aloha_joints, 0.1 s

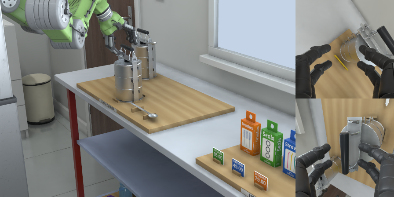R joints -50 -30 75 68 121 110 10, 441 79 234, 52 1 -85, -85 0 -52, 53, tips 19 -34 146, 18 34 146, -18 34 146, -18 -34 146. L joints 19 -30 71 67 155 87 -81, 551 357 208, 54 18 -82, 70 -64 32, 53, tips 19 34 147, 18 -34 147, -18 -34 147, -18 35 147. Torso joints 839. Base. Camera -409 -1628 678, 45 83 -33, 87 -49 -4
[0.328, -0.531, 1.239, 1.175, 2.702, 1.517, -1.422, 0.42, 0.019, 0.034, 0.147, 0.018, -0.034, 0.147, -0.018, -0.034, 0.147, -0.018, 0.035, 0.147, -0.876, -0.527, 1.304, 1.183, 2.118, 1.915, 0.174, 0.42, 0.019, -0.034, 0.146, 0.018, 0.034, 0.146, -0.018, 0.034, 0.146, -0.018, -0.034, 0.146, 0.839, 0.000, 0.000, 0.000]

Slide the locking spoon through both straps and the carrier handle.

[0.328, -0.531, 1.239, 1.175, 2.703, 1.517, -1.422, 0.41, 0.019, 0.035, 0.147, 0.018, -0.034, 0.147, -0.018, -0.034, 0.147, -0.018, 0.035, 0.147, -0.884, -0.542, 1.331, 1.192, 2.098, 1.947, 0.157, 0.42, 0.019, -0.034, 0.146, 0.018, 0.035, 0.147, -0.018, 0.034, 0.146, -0.018, -0.034, 0.146, 0.839, 0.000, 0.000, 0.000]
